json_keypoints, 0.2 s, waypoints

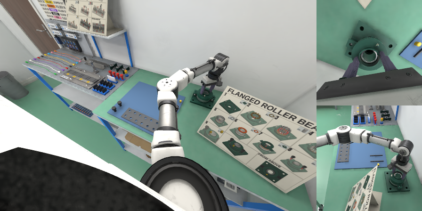R 886 -29 932, 0 0 -100, -67 74 0, 60. Base. Head 26 50. Camera 240 34 1438, 58 28 -77, 44 -90 0
{"arm": {"points": [885.4, -28.0, 1052.3, 912.2, -58.1, 932.4, 858.9, 1.1, 932.1]}, "base": [0.0, 0.0, 0.000], "head": [0.451, 0.871]}

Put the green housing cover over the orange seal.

{"arm": {"points": [884.2, -27.9, 1048.8, 907.9, -54.7, 929.0, 860.7, -2.3, 928.7]}, "base": [-0.2, 0.1, 0.000], "head": [0.449, 0.871]}
